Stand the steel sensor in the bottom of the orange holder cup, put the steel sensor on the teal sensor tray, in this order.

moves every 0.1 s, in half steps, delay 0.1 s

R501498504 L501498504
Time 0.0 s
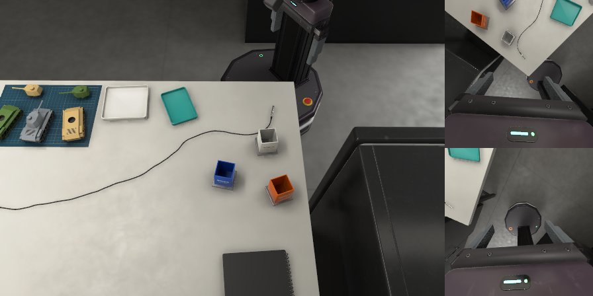C560 R486647478500600500443500582110e488542552 L535637393500600500443500582110e600557432

L503498501
L507498497498498501500
L515502488497494503500
R501500502 L525504480496492506500
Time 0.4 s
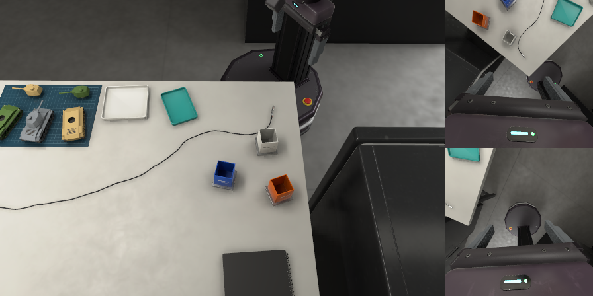C560 R486647478500600500443500582110e489542552 L537637391499600499441500581110e601558432

L534508472495490508500
L541516468495488510500
L543524467495486510500
L544532469495486510500e547550489
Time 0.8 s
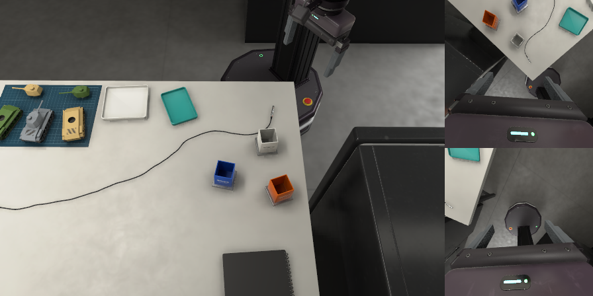C560 R486647478500600500443500582110e488542552 L544640384492600496435498576110e609563432

L539542473495488510500e548562484
L531554476495490510500e542570482
L519562482496492508500e534572481
L505566492498494507500e524576478
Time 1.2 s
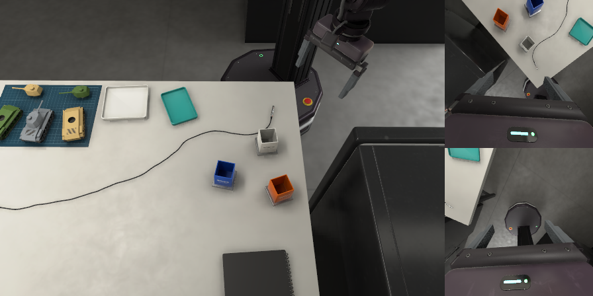C560 R486647478500600500443500582110e488542552 L552651378485599492429494570110e620576430

L491568499498498507500e514580475
L476566505498502505500e505580473
L463562509495506504500e491576471
L452556514494510502500e483570470
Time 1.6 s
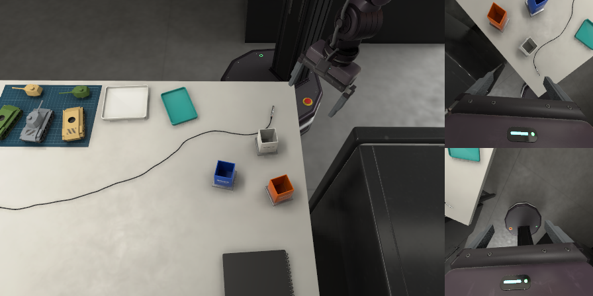C560 R486647478500600500443500582110e488542552 L548667377480598491429492570110e624593425

L444546516494512502500e474562469
L442536515493512503500e468550471
L444528516492514501500
L449518517491514499500
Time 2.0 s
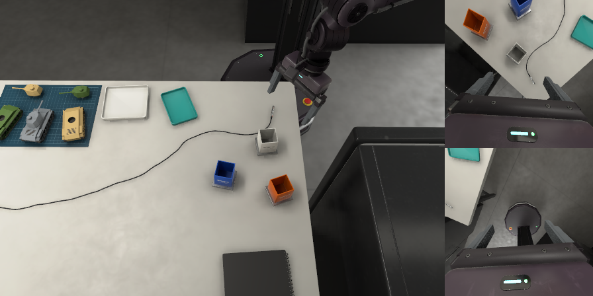C560 R486647478500600500443500582110e488542552 L536677380478597489436494577110e619606419

L456512514491510499500
L466508511494508500500
Re500502494 L476502509496506500500e481508490
L488500507496504500500
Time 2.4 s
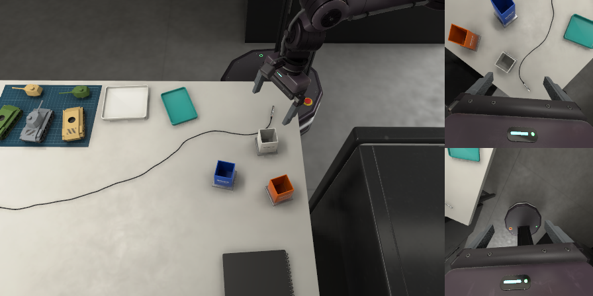C560 R486647478500600500443500582110e488542552 L527680382478596485443499582110e612612415

L494496502498502501500
L501500504
hold
hold
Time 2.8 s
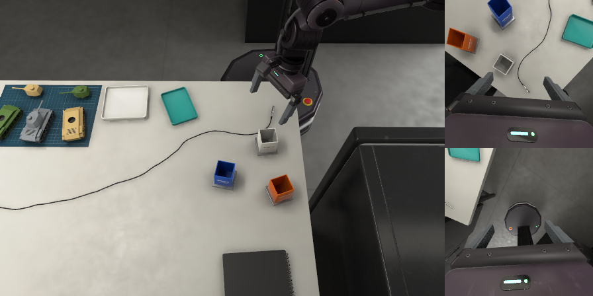C560 R486647478500600500443500582110e488542552 L526680382477596485444500583110e611612414

hold
hold
L501496504
L502494506
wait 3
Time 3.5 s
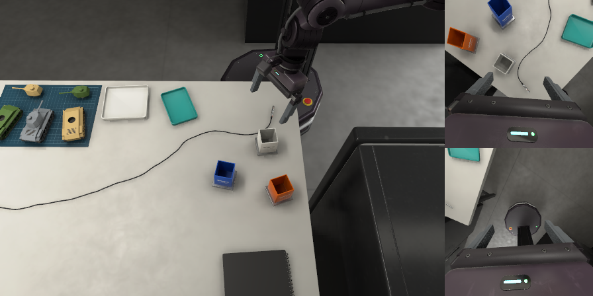C560 R486647478500600500443500582110e488542552 L526679383477596485444500583110e611612414

L499506503500502500460
L499514503500504500460
L501516502500504500460
L500514500
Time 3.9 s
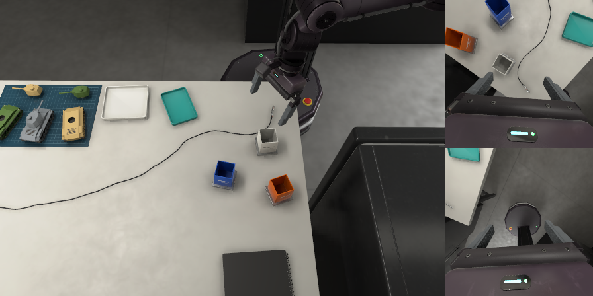C560 R486647478500600500443500582110e488542552 L526682383477596485445500584110e611612414

L498514501498502501500
L499516503498504501460
L499516503500504500460
L501516502500504500460
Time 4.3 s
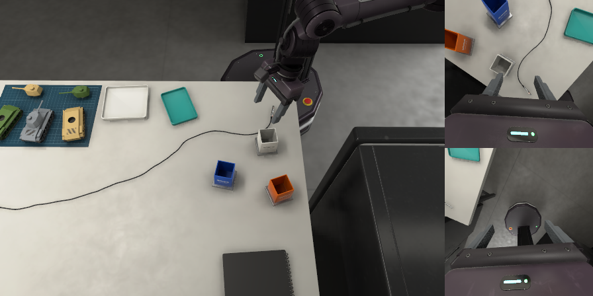C560 R486647478500600500443500582110e488542552 L525686382477596485447500585060e611613414

L499516503500504500463
L501518502500504500500
L499520503
L501524502
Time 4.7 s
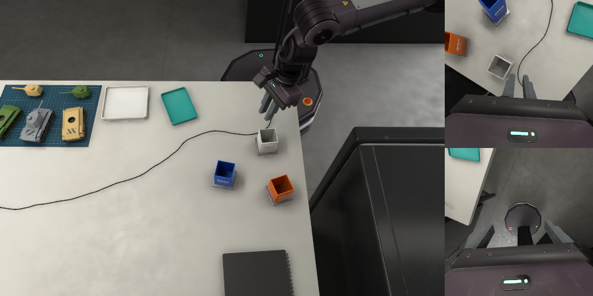C560 R486647478500600500443500582110e488542552 L525690382476596486450500586016e611614414

L501532502
L501540502
L500542504
L500542504
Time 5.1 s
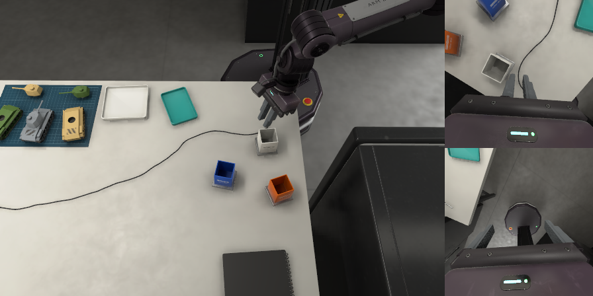C560 R486647478500600500443500582110e488542552 L525698382476596486450500586016e610615414

L501538502
L501530502
L501522504
L501514504
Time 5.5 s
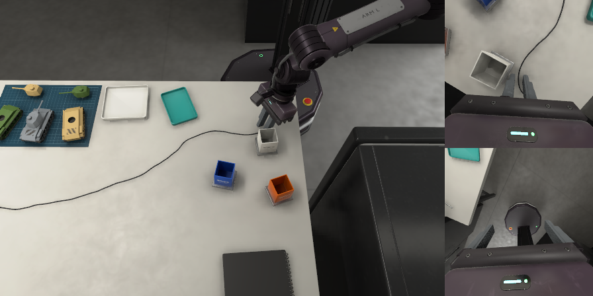C560 R486647478500600500443500582110e488542552 L525707382476596486450500586016e609617413

L501508502
L501504502
hold
hold
L501500502500500500484
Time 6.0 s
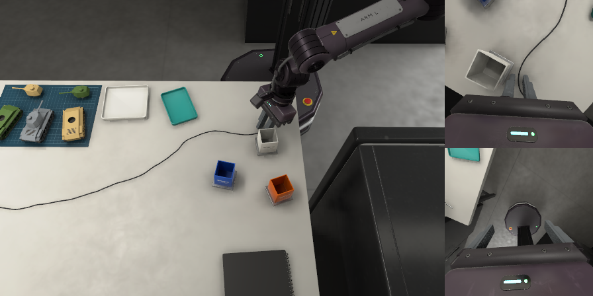C560 R486647478500600500443500582110e488542552 L525708382476596486450500586016e609618413

hold
hold
hold
hold
hold
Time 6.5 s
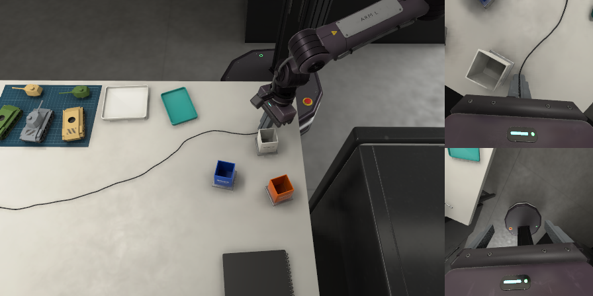C560 R486647478500600500443500582110e488542552 L525708382476596486450500586002e609618413

L500486504499508498500
L500462504500522494500
L501434502500530489500
L501410502500532487500
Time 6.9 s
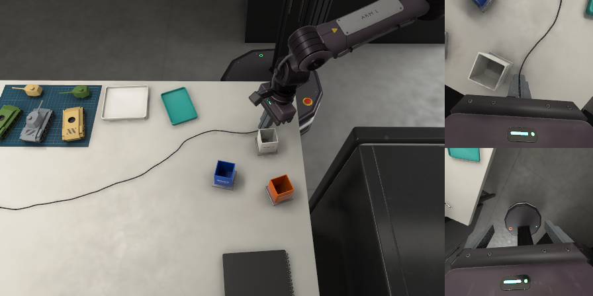C560 R486647478500600500443500582110e488542552 L525705382477597488457501590002e608617413

L501414502498528490500
L501442502500518494500
L499464503501510497500
L501470502499508498500
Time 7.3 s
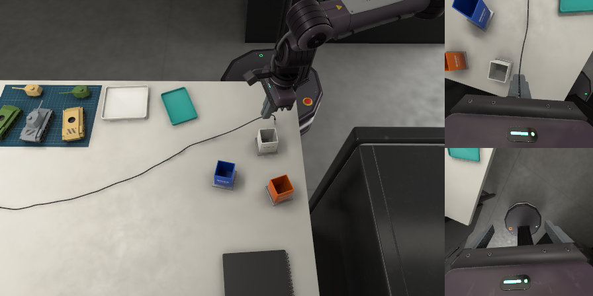C560 R486647478500600500443500582110e488542552 L525689382482598492476504597002e606616412

L500470500499508496500e492490495
L501470502499508496500e486484492
R500498504 L499468503499508496500e491478493
Re498502494 L501470502499510496500e490472495
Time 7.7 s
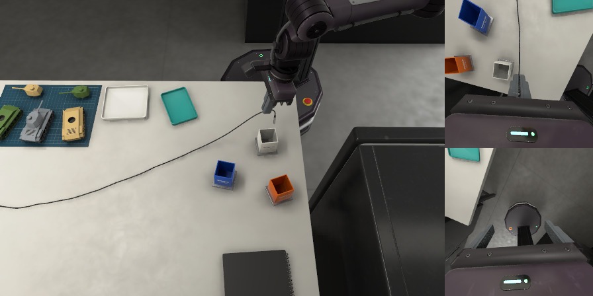C560 R486647478500600500443500582110e488542552 L525683382484598493482504598002e605614411

Re500502494 L500470496499510498500e490468495
Re502502493 L500468487499510498500e488464496
L500468483499510496500e486464497
L502468482499510496500e484466497
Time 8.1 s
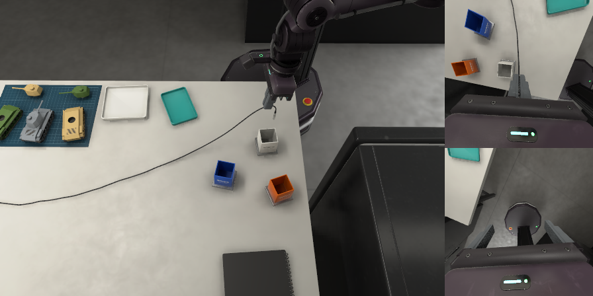C560 R486647478500600500443500582110e489542552 L525676380485599493490505599002e603607411

L502468482499512496500e480466497
L501468478498512494500e482466498
L501474451495520493500e464466494
L502480414495528491500e443466491
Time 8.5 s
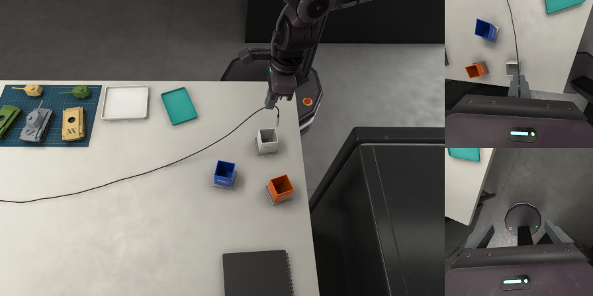C560 R486647478500600500443500582110e489542552 L525670375488599494499506600002e600599410

L502490395495532491500
L501496393493532492500
L502500403490532491500
L504502418490534491500
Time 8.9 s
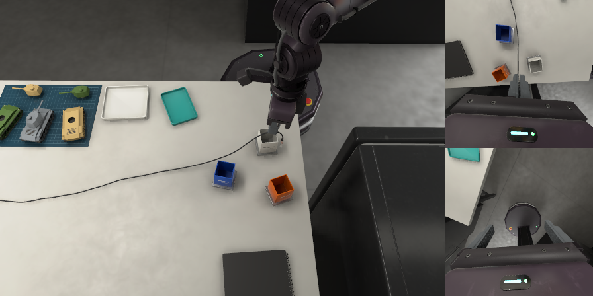C560 R486647478500600500443500582110e489542552 L525667353492599493522509597002e585593408

L501504440491534493500
L500508460491532493500
L501508480494520496500
hold
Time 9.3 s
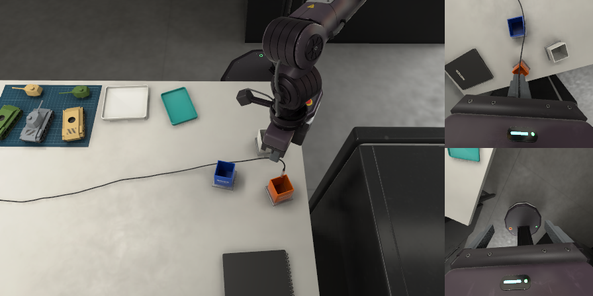C560 R486647478500600500443500582110e489542552 L526668338496599488547512587002e571593408

L503500503498500501500
L501498504
hold
hold
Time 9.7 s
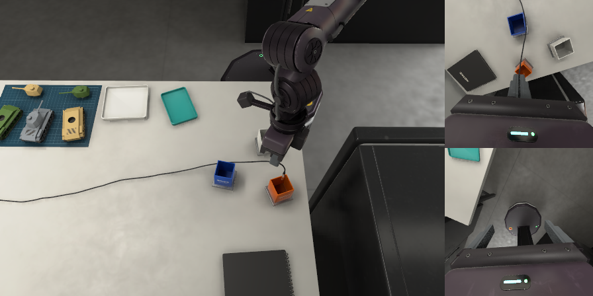C560 R486647478500600500443500582110e489542552 L526669337496599487549514586002e571593408

hold
hold
hold
hold
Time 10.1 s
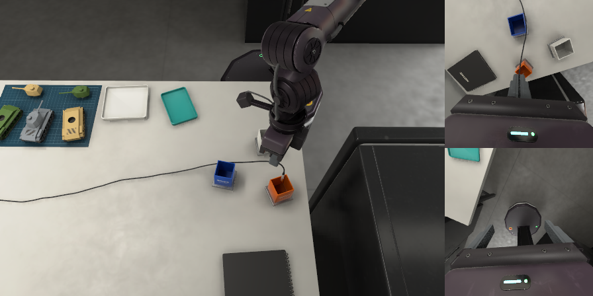C560 R486647478500600500443500582110e489542552 L526669337496599487549514586002e570593408

hold
hold
L505514502
L507532502
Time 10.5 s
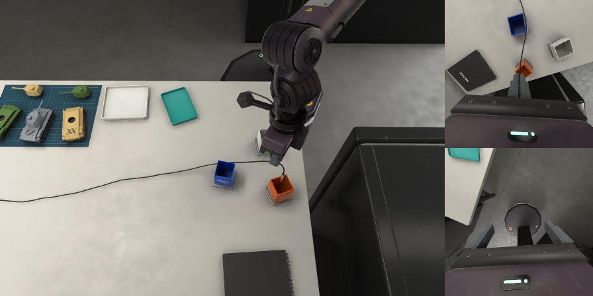C560 R486647478500600500443500582110e489542552 L526669337496599487549514586002e570593408

L501540504
L496542506
L493538509
L491534510
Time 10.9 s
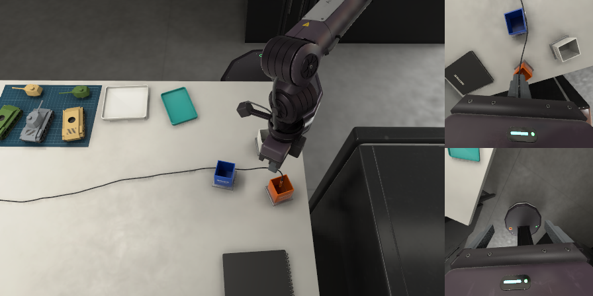C560 R486647478500600500443500582110e489542552 L526679337496599487549513586002e570598407

L495530508
L496524506
L498516505
L498510505
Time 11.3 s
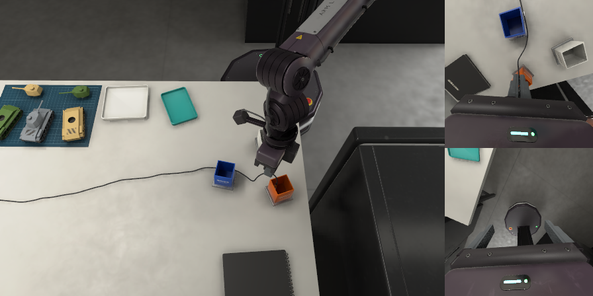C560 R486647478500600500443500582110e489542552 L524685338496599487549513586002e570600407

L500504504
hold
hold
hold
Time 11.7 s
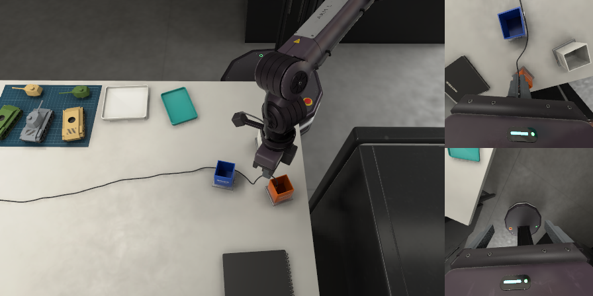C560 R486647478500600500443500582110e489542552 L524687338496599487549514586002e570601407

hold
L502496506500500500532
hold
hold
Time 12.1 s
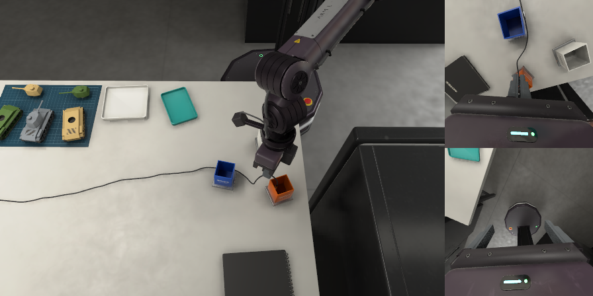C560 R486647478500600500443500582110e489542552 L524687338496599487549513586002e570601407

L501498504
hold
hold
hold
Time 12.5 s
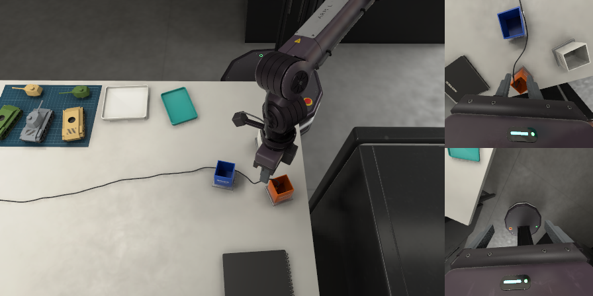C560 R486647478500600500443500582110e489542552 L524687338496599487549513586034e570601407

hold
hold
hold
hold
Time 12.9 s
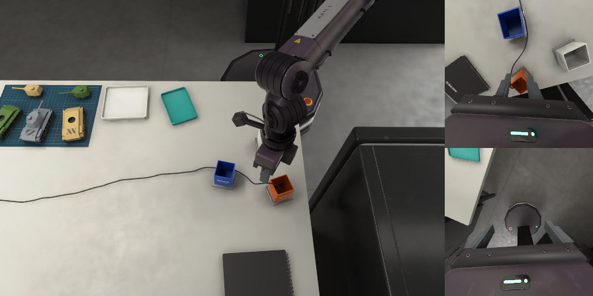C560 R486647478500600500443500582110e489542552 L524687338496599487549513586034e570601407

hold
hold
hold
L505496490500494500500
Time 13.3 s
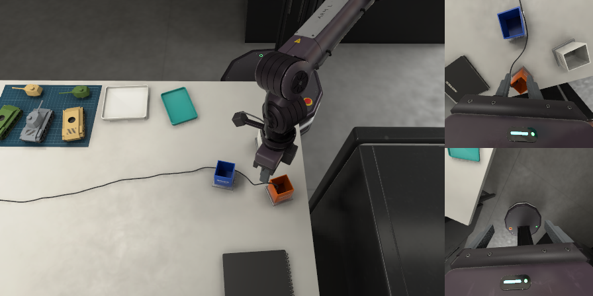C560 R486647478500600500443500582110e489542552 L524687338496599487549513586034e570601407

L510494475501486502500
L514498475501484502500
L516500481501484502500
L515504490499484503500
